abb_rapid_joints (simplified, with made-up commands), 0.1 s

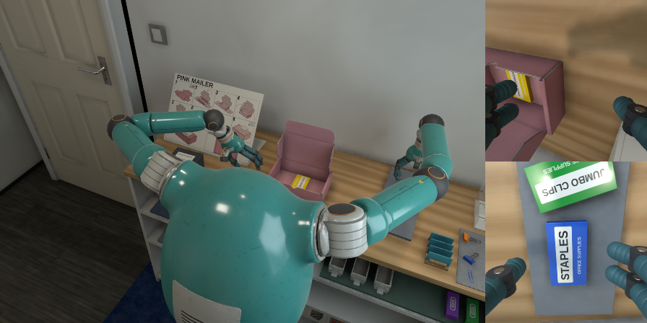R joints 78 51 -60 46 82 -90 -79, 598 -382 921, 0 0 -100, 2 100 0, 71, tips 0 -45 146, 12 44 146, -12 43 146. L joints 51 75 -44 129 81 -64 -27, 392 173 948, 24 -41 -88, 7 91 -41, 85, tips 0 51 146, 12 -51 146, -12 -51 147. Torso joints 486. Base. Camera -584 -287 1890, 68 33 -65, 43 -90 -1
T_ROB_R: MoveAbsJ [77.5,51.0,-59.5,46.0,82.0,-89.7,-79.2], v10, fine, tool0;
T_ROB_R: g_MoveTo 71.3;
T_ROB_R: Set_thumb [0.0,-44.8,145.6];
T_ROB_R: Set_index [11.5,43.8,146.5];
T_ROB_R: Set_middle [-11.5,43.2,146.2];
T_ROB_L: MoveAbsJ [50.7,75.0,-44.1,129.3,80.8,-63.8,-27.4], v10, fine, tool0;
T_ROB_L: g_MoveTo 85.3;
T_ROB_L: Set_thumb [0.0,51.5,145.8];
T_ROB_L: Set_index [11.5,-50.9,146.3];
T_ROB_L: Set_middle [-11.5,-50.9,146.6];
Set_torso [486.2];
Set_base [0.0,0.0,0.0];

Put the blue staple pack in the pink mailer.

T_ROB_R: MoveAbsJ [74.6,50.8,-59.0,47.2,80.7,-84.9,-78.1], v150, fine, tool0;
T_ROB_R: g_MoveTo 68.3;
T_ROB_R: Set_thumb [0.0,-42.8,145.5];
T_ROB_R: Set_index [11.5,41.8,146.5];
T_ROB_R: Set_middle [-11.5,42.3,146.2];
T_ROB_L: MoveAbsJ [50.7,75.0,-44.1,129.3,80.8,-63.9,-27.4], v10, fine, tool0;
T_ROB_L: g_MoveTo 85.6;
T_ROB_L: Set_thumb [0.0,51.8,145.8];
T_ROB_L: Set_index [11.5,-50.6,146.7];
T_ROB_L: Set_middle [-11.5,-50.7,146.7];
